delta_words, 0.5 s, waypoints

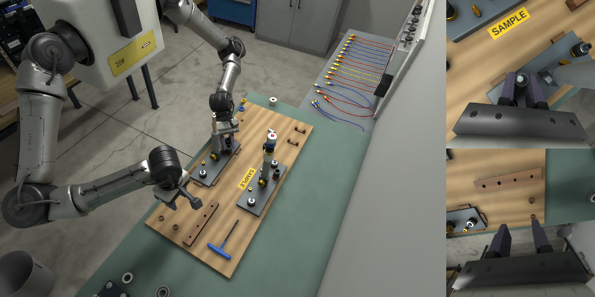R -150 705 391, 0 100 1, -52 1 -86, 40. L 9 804 680, 15 78 -61, -97 0 -24, 22. Base. Camera 865, -1 77 64, 100 1 0

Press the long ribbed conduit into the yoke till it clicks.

R right 0 tipaway 0 L left 1 tipaway 0 open 15 B500500500
